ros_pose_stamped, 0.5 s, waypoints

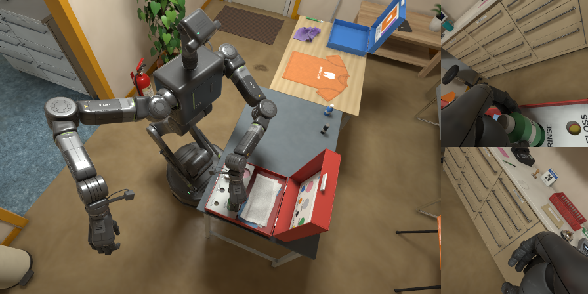R 273 -655 1062, 1 0 -100, 74 -67 0, 24, tips 15 27 124, 21 67 125, 4 66 125, -12 67 122, -28 69 109. L 458 -226 857, 0 0 -100, -74 67 0, 36, tips 15 -20 124, 24 -71 125, 7 -71 125, -10 -42 56, -22 -42 51. Base. Camera 632 -566 1949, -32 41 -85, 76 65 3
right_pose: {position: {x: 0.2735, y: -0.6554, z: 1.0616}, orientation: {x: -0.914, y: -0.405, z: -0.004, w: 0.001}}
right_gripper: {position: 0.0241}
right_thumb: {thumb_x: 0.0154, thumb_y: 0.0273, thumb_z: 0.1238}
right_index: {index_x: 0.0209, index_y: 0.0665, index_z: 0.1252}
right_middle: {middle_x: 0.0037, middle_y: 0.0663, middle_z: 0.1250}
right_ring: {ring_x: -0.0122, ring_y: 0.0672, ring_z: 0.1218}
right_little: {little_x: -0.0281, little_y: 0.0693, little_z: 0.1094}
left_pose: {position: {x: 0.4582, y: -0.2264, z: 0.8573}, orientation: {x: 0.408, y: -0.913, z: 0.002, w: 0.002}}
left_gripper: {position: 0.0362}
left_thumb: {thumb_x: 0.0153, thumb_y: -0.0197, thumb_z: 0.1242}
left_index: {index_x: 0.0237, index_y: -0.0709, index_z: 0.1252}
left_middle: {middle_x: 0.0067, middle_y: -0.0709, middle_z: 0.1250}
left_ring: {ring_x: -0.0100, ring_y: -0.0424, ring_z: 0.0560}
left_little: {little_x: -0.0218, little_y: -0.0417, little_z: 0.0511}
base: {forward: 0.0000, left: 0.0000, turn_left: 0.000}

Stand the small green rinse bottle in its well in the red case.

right_pose: {position: {x: 0.2736, y: -0.6553, z: 1.0617}, orientation: {x: -0.915, y: -0.405, z: -0.004, w: 0.001}}
right_gripper: {position: 0.0242}
right_thumb: {thumb_x: 0.0155, thumb_y: 0.0272, thumb_z: 0.1239}
right_index: {index_x: 0.0209, index_y: 0.0668, index_z: 0.1253}
right_middle: {middle_x: 0.0037, middle_y: 0.0666, middle_z: 0.1251}
right_ring: {ring_x: -0.0129, ring_y: 0.0667, ring_z: 0.1218}
right_little: {little_x: -0.0271, little_y: 0.0694, little_z: 0.1098}
left_pose: {position: {x: 0.4582, y: -0.2258, z: 0.8216}, orientation: {x: 0.408, y: -0.913, z: 0.003, w: -0.002}}
left_gripper: {position: 0.0213}
left_thumb: {thumb_x: 0.0164, thumb_y: -0.0365, thumb_z: 0.1211}
left_index: {index_x: 0.0226, index_y: -0.0619, index_z: 0.1234}
left_middle: {middle_x: 0.0064, middle_y: -0.0620, middle_z: 0.1224}
left_ring: {ring_x: -0.0101, ring_y: -0.0426, ring_z: 0.0558}
left_little: {little_x: -0.0214, little_y: -0.0417, little_z: 0.0510}
